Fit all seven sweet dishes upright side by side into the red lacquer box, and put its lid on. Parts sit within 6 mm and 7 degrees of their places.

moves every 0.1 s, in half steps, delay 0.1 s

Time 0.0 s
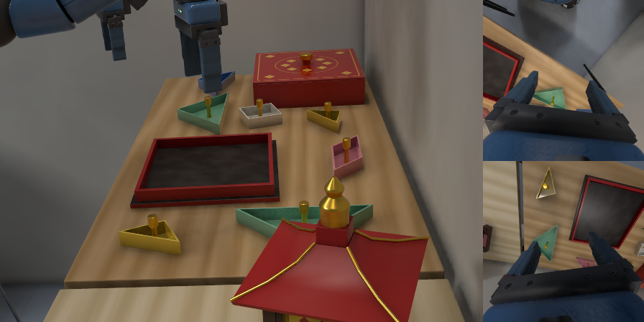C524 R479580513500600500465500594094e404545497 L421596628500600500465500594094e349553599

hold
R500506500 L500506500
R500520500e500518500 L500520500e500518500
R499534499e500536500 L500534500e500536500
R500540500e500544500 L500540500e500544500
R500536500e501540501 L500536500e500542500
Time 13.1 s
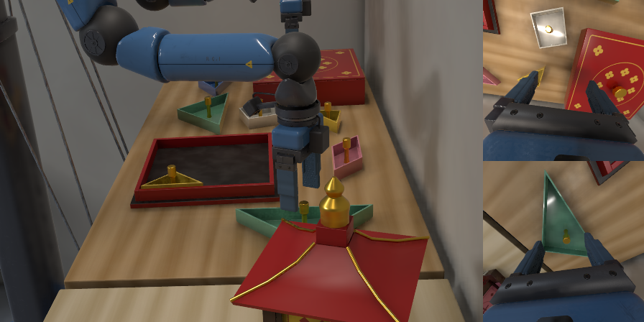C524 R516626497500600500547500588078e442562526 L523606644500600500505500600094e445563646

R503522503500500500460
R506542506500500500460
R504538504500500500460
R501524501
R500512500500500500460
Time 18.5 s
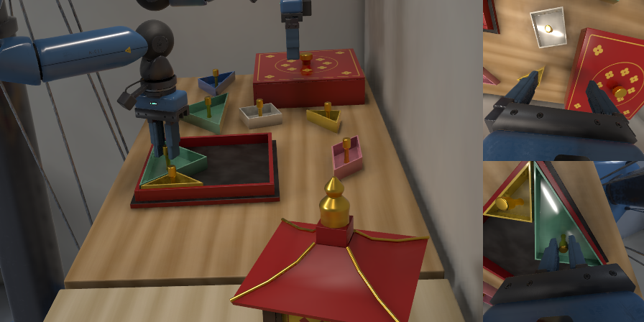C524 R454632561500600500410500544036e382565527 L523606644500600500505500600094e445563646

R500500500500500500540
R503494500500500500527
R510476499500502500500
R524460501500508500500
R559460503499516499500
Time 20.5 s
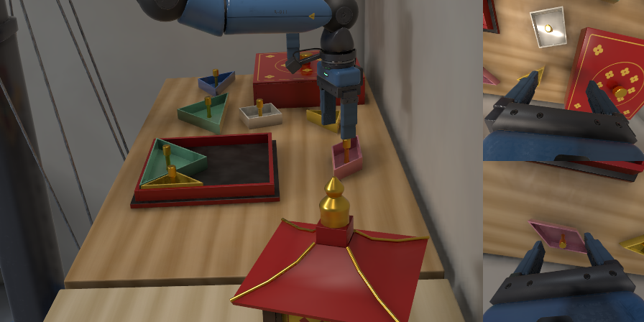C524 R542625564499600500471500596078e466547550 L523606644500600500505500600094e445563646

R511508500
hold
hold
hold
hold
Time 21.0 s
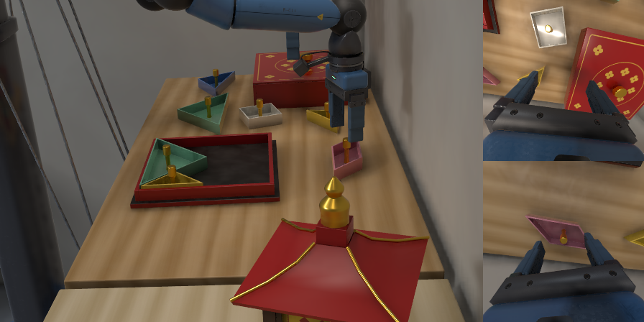C524 R544626564500600500472500596078e468545550 L523606644500600500505500600094e445563646

R501522501500500500460
R501544501500500500460
R500538500500500500460
R500524500
R500512500
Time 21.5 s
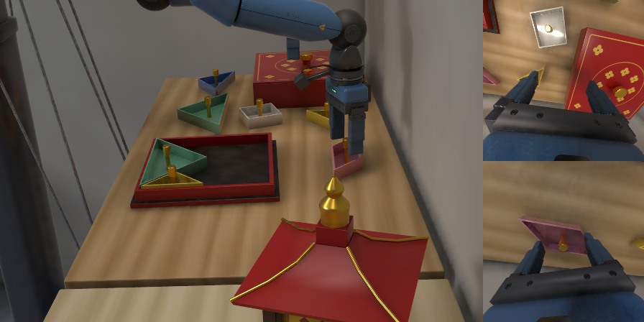C524 R544634564500600500472500596072e472541551 L523606644500600500505500600094e445563646

R500502500500500500460
R500498500500500500460
R500498500500500500462
hold
hold
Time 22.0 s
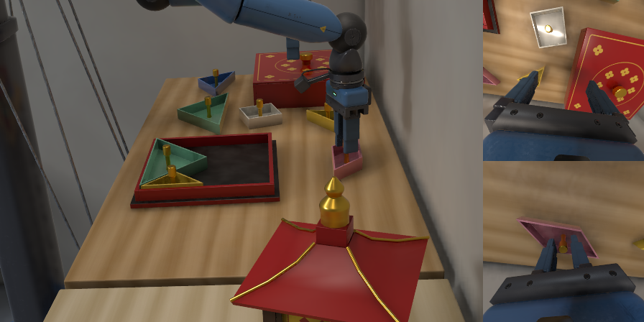C524 R544635564500600500472500596016e474539551 L523606644500600500505500600094e445563646

hold
R500496500
R496476501
R490456501
R473450501
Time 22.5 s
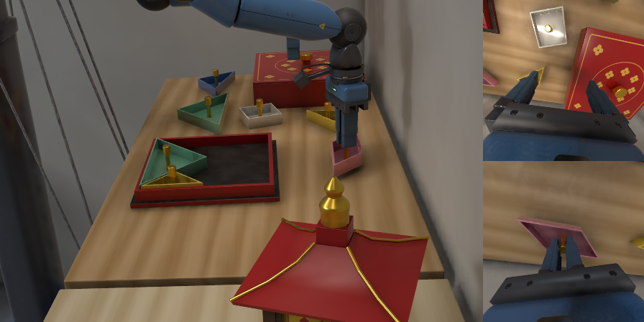C524 R543630564500600500472500596015e469545550 L524606644500600500505500600094e445563646

R455450503500498500500
R442452504
R422464507500498500500
R398478511500496500500
R384490511
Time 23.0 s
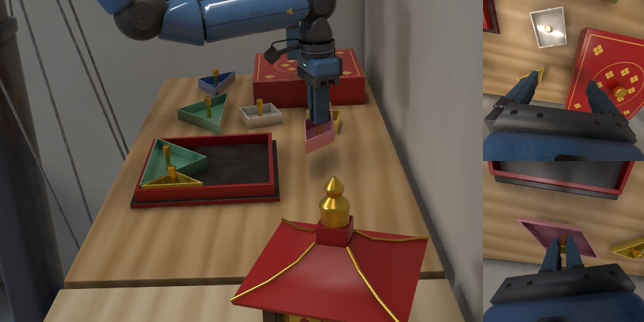C524 R528619565501600500470500595015e452557549 L523606644500600500505500600094e445563646

R385498509499496501500
R398506508500496503500
R415510508501496501500
R439514507
R463516503
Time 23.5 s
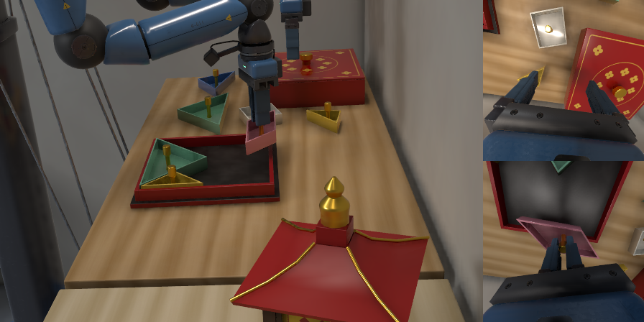C524 R499620567501600500467500594015e423568544 L523606644500600500505500600094e445563646

R482510501
hold
hold
R501504499499498501500
R501512499
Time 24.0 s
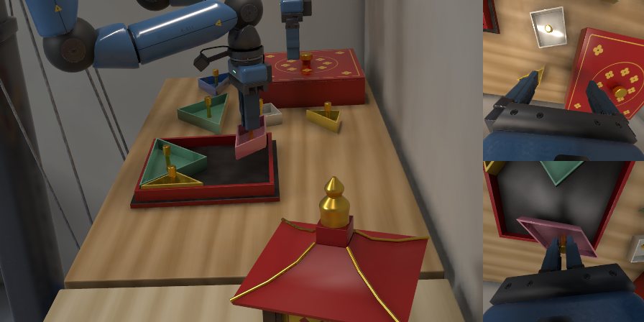C524 R497622568500600500466500594015e421568543 L523606644500600500505500600094e445563646

R503516500
R500518500
R500520500
R497524500
R500524500
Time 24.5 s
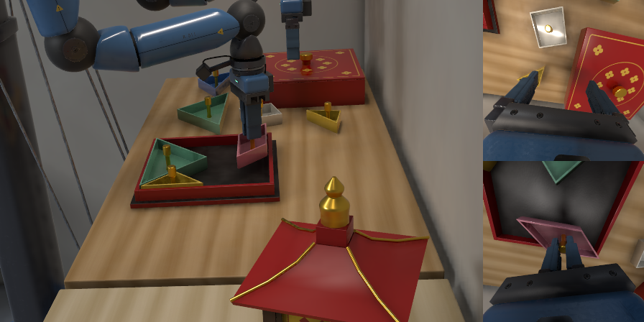C524 R497628568500600500466500594015e421568544 L523606644500600500505500600094e445563646

R501520501
R503514503
R501510501
hold
R500500500
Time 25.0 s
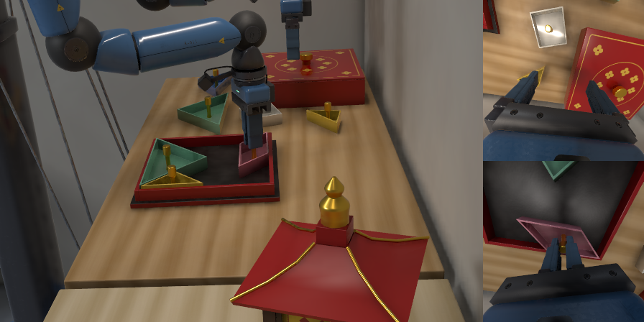C524 R498632568500600500466500594015e422568544 L523606644500600500505500600094e445563646

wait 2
R500502500500500500540 L479502515500512500500
R500502500500500500540 L455506534500528500500
R500502500500500500540 L432512551500540500500
R500502500500500500540 L415516562500550500500
R500502500500500500540 L411516566500554500500
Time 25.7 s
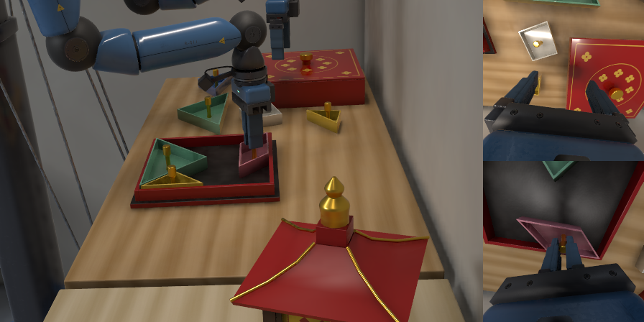C524 R498632568500600500466500594015e422568544 L514607651500600500524500597094e436566648

R499496501500500500540 L414516563500552500500
R499476510500500500536 L423518556501546501500
R501460524500504500500 L439520546501538501500
R505460559500510500500 L460522531501526501500
R510468595500514500500 L477522517500514500500
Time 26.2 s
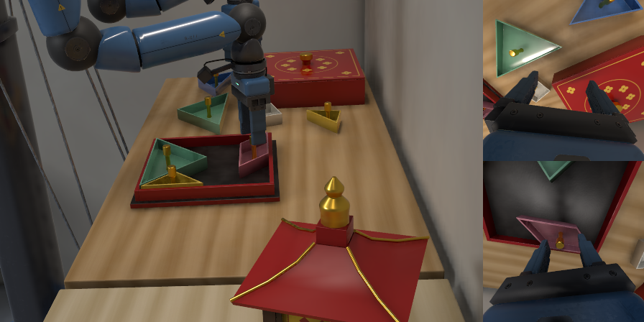C524 R498627570500600500467500594056e422568544 L492612667500600499564500577094e416569648

R510482612500516500500 L491512508500506500500
R509494617500518500500 L497504503
R509500617500518500500
R508500616501518499500
R507502615503518500500
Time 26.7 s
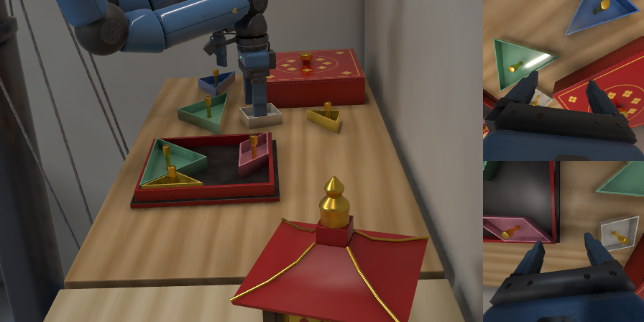C524 R500623604500600499484501599078e436562560 L489615669500600500569500572094e413569647

R507504609503516500500
R508506593501514499500
R507508575500512500500
R504512552501508501500
R501512530503504500500
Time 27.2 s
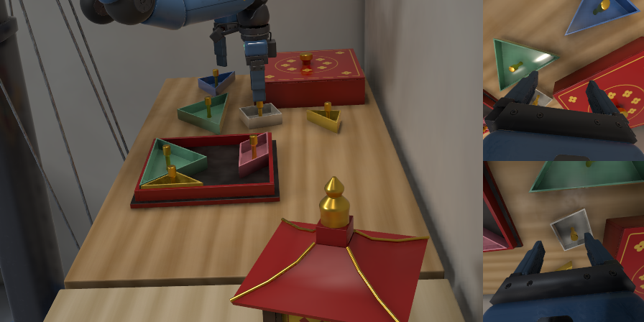C524 R502625629500600499498501600078e445552576 L489615669500600500569500572094e413569647

R500508511501502499500
hold
hold
hold
R500522500500500500460
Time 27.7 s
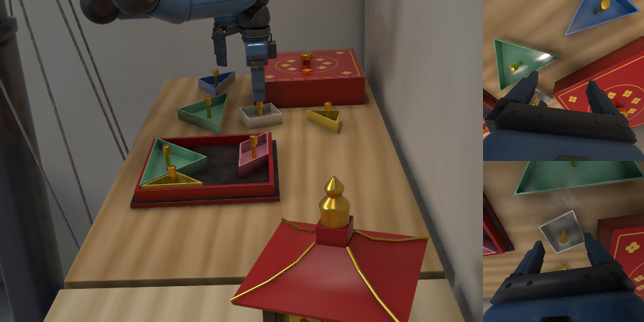C524 R502626632500600500499500600078e446552577 L489615669500600500569500572094e413569647

R501542499500500500460
R501538499500500500460
R500524500
R499512499500500500460
R500502500500500500460
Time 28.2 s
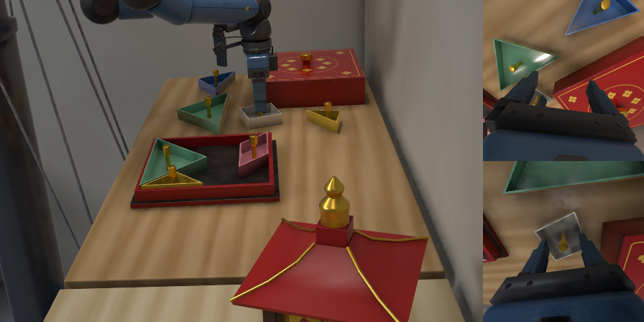C524 R502635632500600500499500600045e448549579 L489615669500600500569500572094e413569647

R500498500500500500462
hold
hold
R500500500
hold
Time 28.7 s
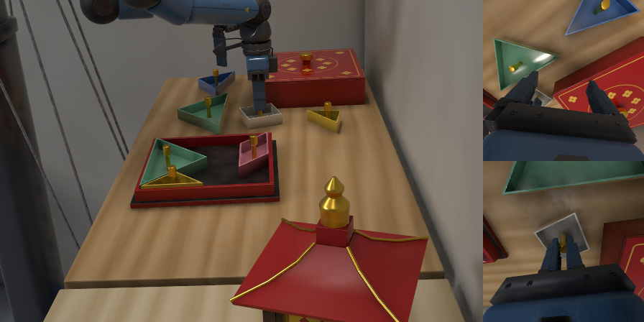C524 R502635632500600500499500600015e448549579 L489615669500600500569500572094e413569647

R500496500
R499474496
R496448484500498500500
R487436459500492500500
R478434435500488500500
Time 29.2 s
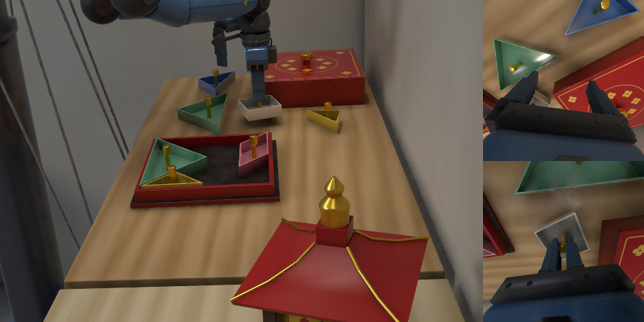C524 R501627629500600500498500600015e445552576 L489615669500600500569500572094e413569647

R469444412500486500500
R466460395500484500500
R464478387499482501500
R461490384499480501500
R461496381499480501500
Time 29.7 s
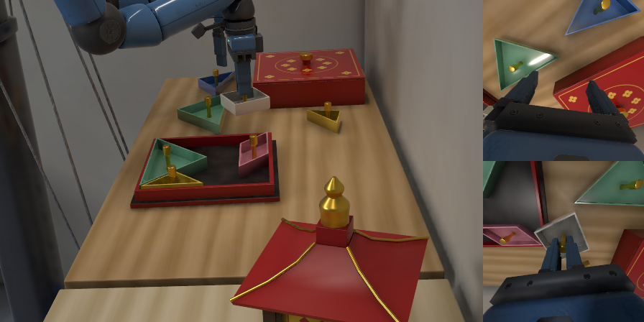C524 R492615599500600501481499598015e427566553 L489615669500600500569500572094e413569647

R462500382497480500500
R462502382497480500500
R461502381500480500500
R462504382500482500500
R462508385497482500500
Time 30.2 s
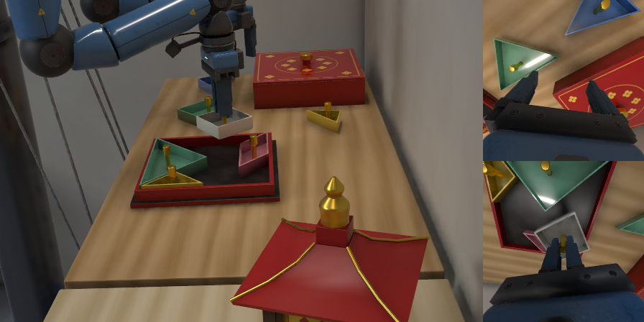C524 R481616566500600501463499593015e407569539 L489615669500600500569500572094e413569647

R468514399497484500500
R472518415499486501500
R480522441499490501500
R489524466499494499500
R494518483499496499500
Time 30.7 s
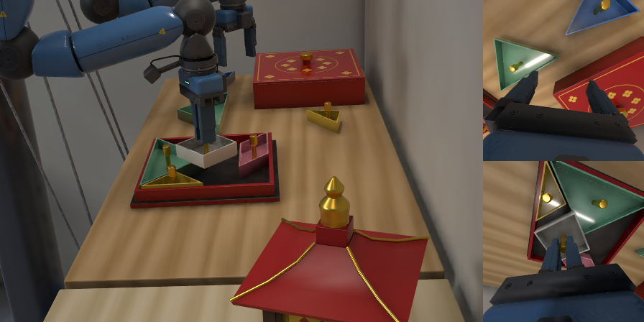C524 R475621547500600500453500588015e395569538 L489615669500600500569500572094e413569647

hold
hold
R501504499
R501510499
R501514499
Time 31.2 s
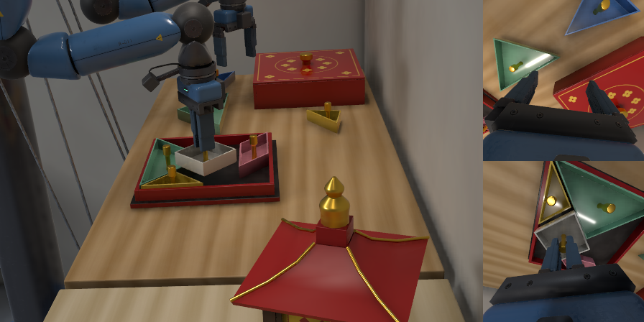C524 R475623546500600500452500588015e395568538 L489615669500600500569500572094e413569647

R500518500
R500522500
R500524500
R499522499
R497520500
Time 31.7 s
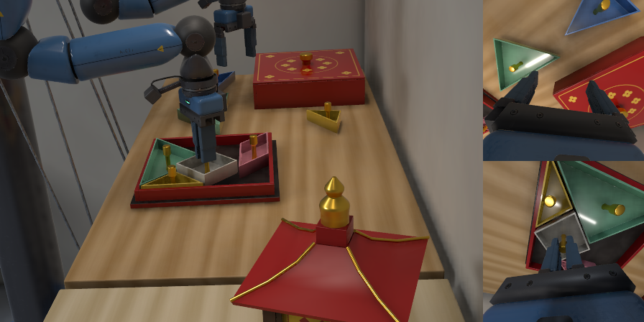C524 R475629545500600500452500588015e395568538 L489615669500600500569500572094e413569647

R496516501
R497510500
hold
hold
R499502499500500500540 L500500500500500500484
R499502499500500500540
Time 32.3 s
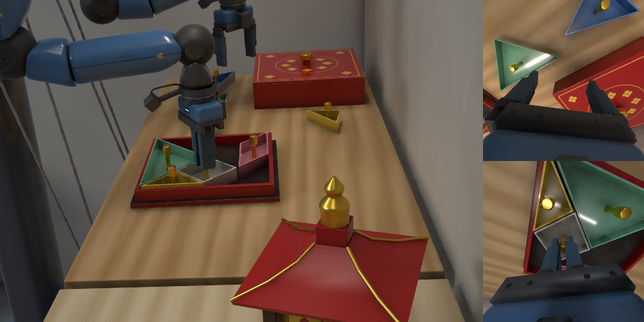C524 R474632546500600500452500588015e395568538 L489615669500600500569500572094e413569647

R499502499500500500540
R500502500500500500540 L499500496
R500502500500500500540 L489504483500504500500
R499494499500500500540 L476508467500510500500
R497470494500500500535 L462514448500518500500
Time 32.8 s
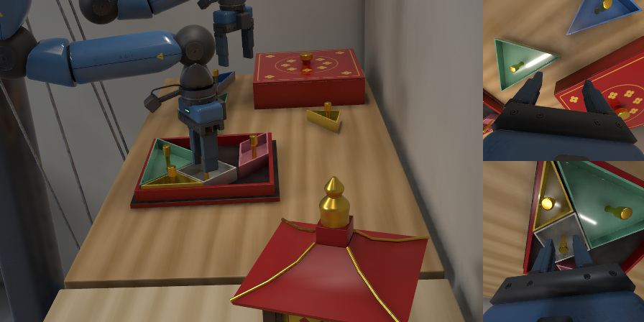C524 R474632546500600500452500588050e395568538 L487616667500600500571500570078e410569646

R496448484 L451520431500522500500
R490436453 L447522426500522500500
R486434421 L449522429500520500500
R482454397 L459524442500518500500
R479476385 L470524456500514500500
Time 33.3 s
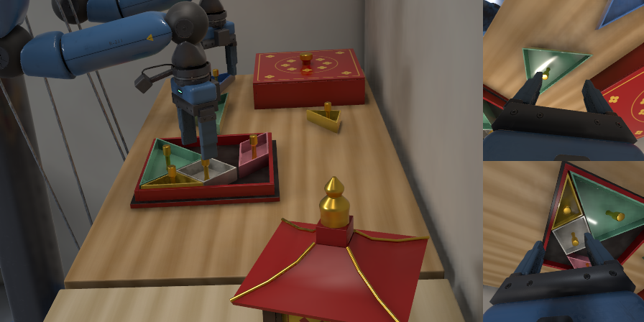C524 R472618535500600500452500588078e393568540 L475621650500600501582500557078e396568646

R479490383 L480522472497508500500
R482498385 L490518484497504500500
R483502398 L497512494
R486500415 L499504499
R489500441
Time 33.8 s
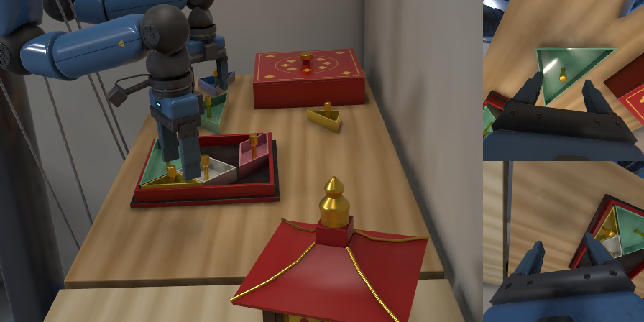C524 R467615503500600501452500588078e400569544 L471627643500600500586500550078e391567649

R493500462
R497502480
hold
hold
hold
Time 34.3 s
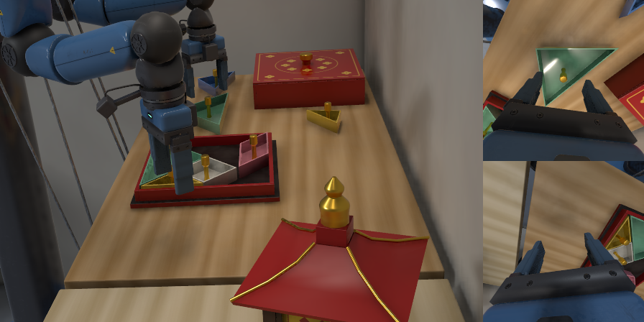C524 R465615495500600500452500588078e403569543 L470627643500600500586500550078e391567648

L500522500500500500460
L500542500500500500460
L500538500500500500460
L500524500
L500512500
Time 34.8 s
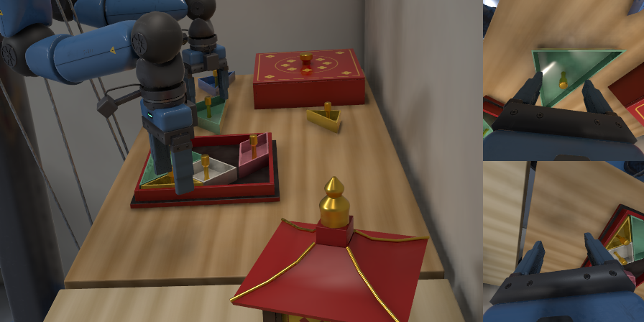C524 R466615495500600500452500588078e403569543 L471634643500600500586500550078e391567648

hold
hold
L500498500500500500460
L500500500500500500460
L500500500500500500462
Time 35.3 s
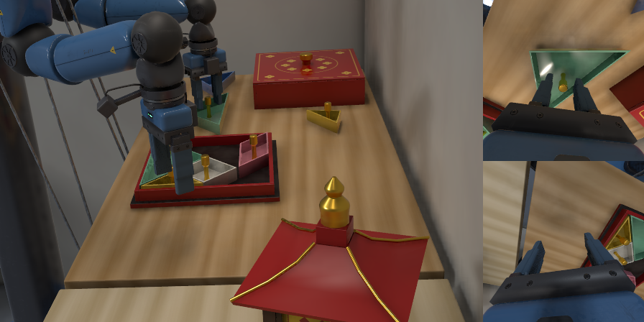C524 R466615495500600500452500588078e403569543 L471635643500600500586500550038e392567648

hold
L500496500
L500476494500496500500
L500454486500490500500
L502444465500474500500
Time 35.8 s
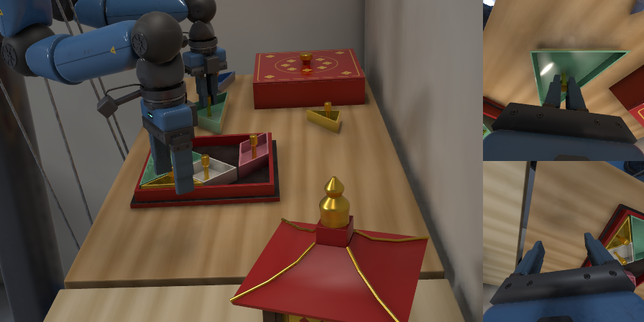C524 R466615495500600500452500588078e403569543 L471633642500600500586500551015e391567649

L504442442500456500500
L506452426500444500500
L505468419500440500500
L505482417499438501500
L506490415499438501500
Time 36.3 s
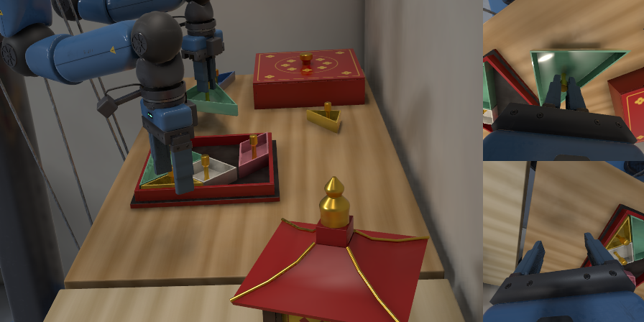C524 R466615495500600500452500588078e403569543 L472619624500600501552499585015e399568653

L506494415500436500500
L506498415499436499500
L506500415497438500500
L506500418499438501500
L506502421500440500500
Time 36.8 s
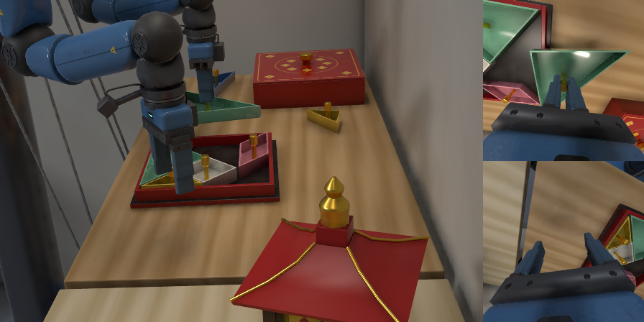C524 R466615495500600500452500588078e403569543 L473619603500600500500500600015e409569650

L505504422499442499500
L504506434497450500500
L503506449499462501500
R499498501 L502508465500474500500
L501508479499482499500
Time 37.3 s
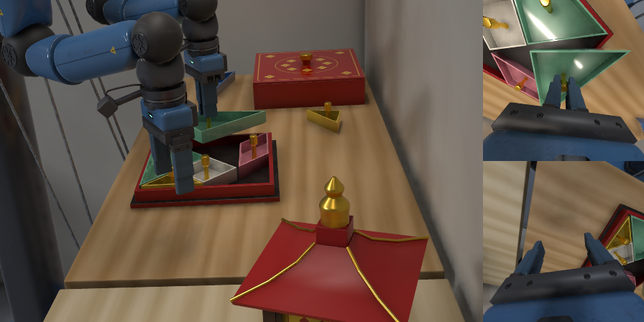C524 R466615495500600500452500588078e403569543 L475620583500600500450500587015e420569640

L501506490
L500500497500498500500
hold
L500498500
hold
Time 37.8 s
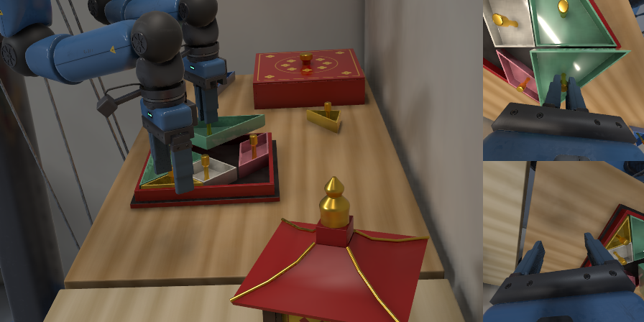C524 R466615495500600500452500588078e402569543 L475622581500600500445500584015e420569639

L500504500
L501508499
L500514500
L500518500
L500522500
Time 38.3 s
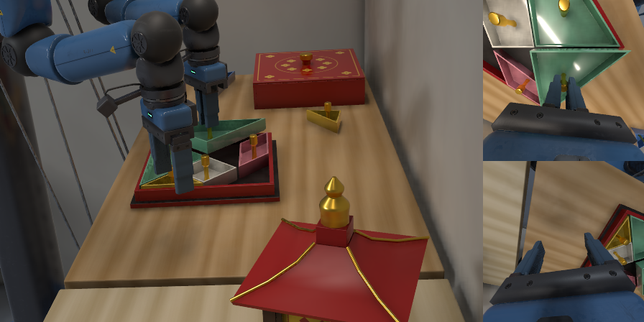C524 R466615495500600500452500588078e402569543 L475625581500600500445500584015e420569639

L500522500
L499522501
L499520501
L499514501
L500508500
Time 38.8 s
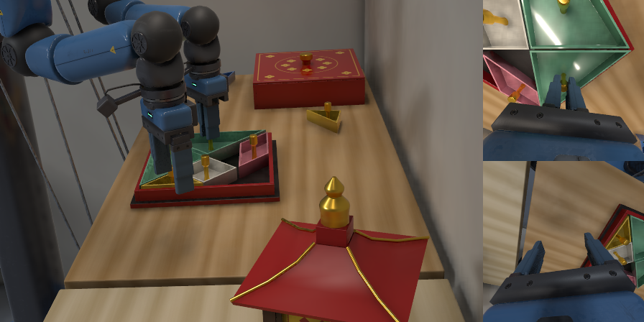C524 R466615495500600500452500588078e402569543 L475631581500600500445500584015e420569639

L500504500
hold
hold
L500500500500502500540
L500502500500502500540
L499502501500500500540
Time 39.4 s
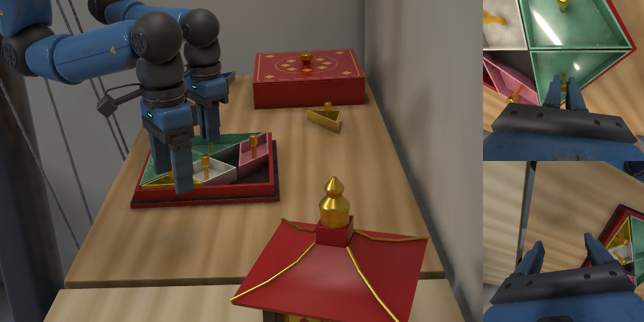C524 R465615495500600500452500588078e402569543 L475632581500600500446500584015e420569639

L499502501500500500540
L499500501500500500540
L500494500500500500540
L500476508500504500536
L500460523500508500500
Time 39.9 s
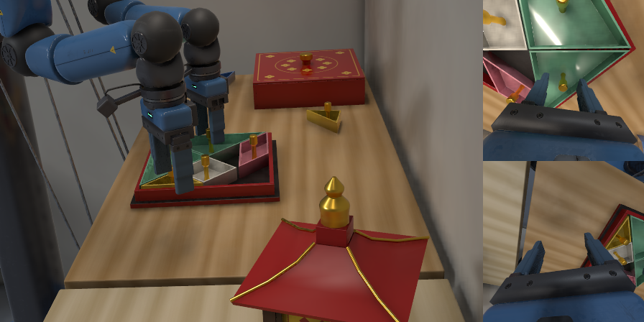C524 R466615495500600500452500588078e402569543 L475630581500600500447500585055e420569640

L498460555500520500500
L498468586500534500500
L498480606500542500500
L498492612501544501500
L498500612503544500500
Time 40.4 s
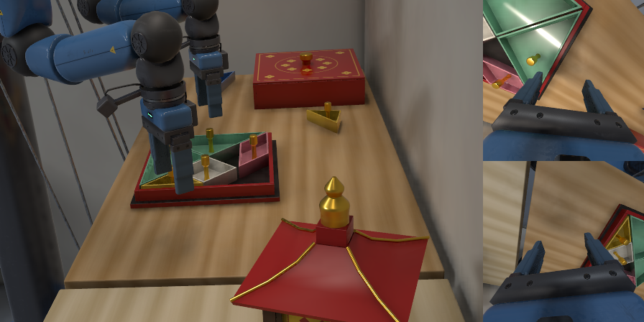C524 R465615495500600500452500588078e403569543 L474622605500600499476501597078e409569650

L500502610501546499500
L498502609501546499500
L498500612503544500500
L498500612503544500500
L498502612501544499500
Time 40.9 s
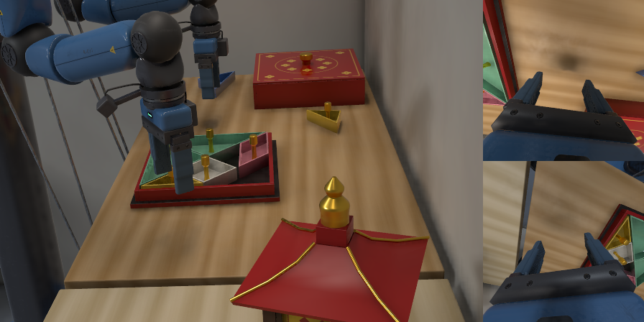C524 R465615495500600500452500588078e402569543 L474622635500600499519501598078e396568650

L500502613503544500500
L501500612503544500500
L500500610503546500500
L498502612503544500500
L500502613501544501500
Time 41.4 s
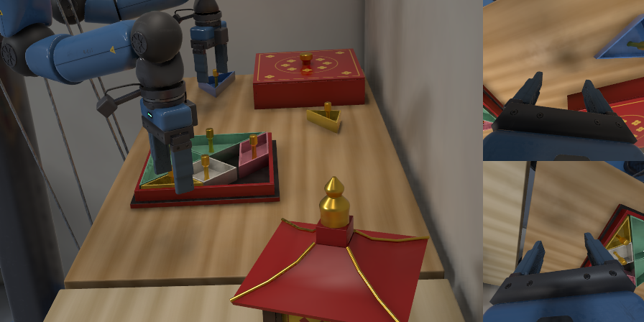C524 R465615495500600500452500588078e402569543 L473622666500600499558500582078e397568642

L500502613501544501500
L500504610503544500500
L500506605503542500500
L501508589503536500500
L501510572501528499500
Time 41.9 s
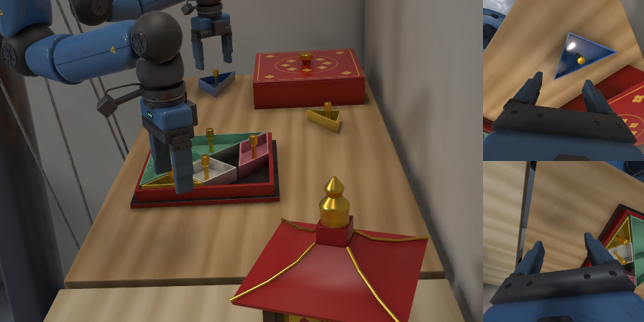C524 R466615495500600500452500588078e402569543 L473624694500600500585500553078e410569645

L498514549500518500500
L498514530501512501500
L500508514
hold
hold
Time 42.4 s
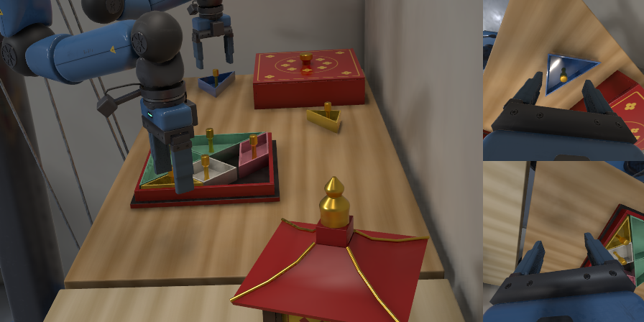C524 R466615495500600500452500588078e402569543 L473626702500600500590500544078e414569648

hold
hold
L501522501500500500460
L501542501500500500460
L500540500500500500460
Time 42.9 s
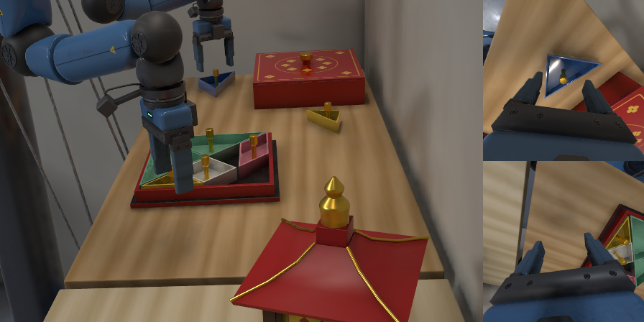C524 R465615495500600500452500588078e402569543 L473631702500600500590500544078e414569648

L500526500
L500512500501500499460
L500502500500500500460
L500498500500500500460
L500498500500500500462
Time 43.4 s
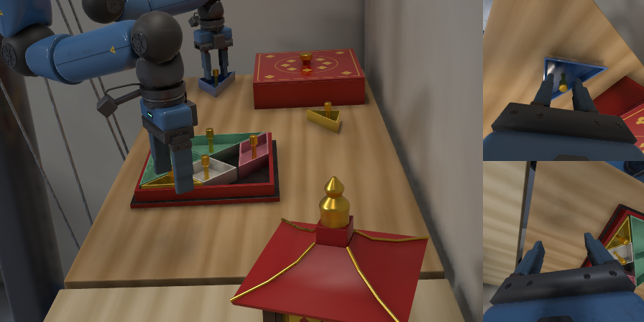C524 R465615495500600500452500588078e402569543 L473635702500600500590500544036e414569648

L500500500
hold
hold
L500496500
L501474496500498500500
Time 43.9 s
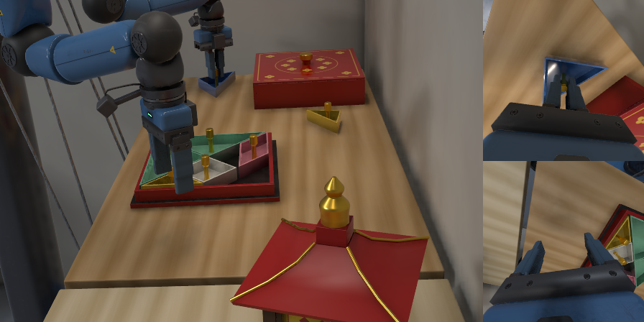C524 R465615495500600500452500588078e402569543 L473634702500600500590500544015e414569648

L503450486500492500500
L504434459500480500500
L507430431500468500500
L510444411500460500500
L512464398499454499500
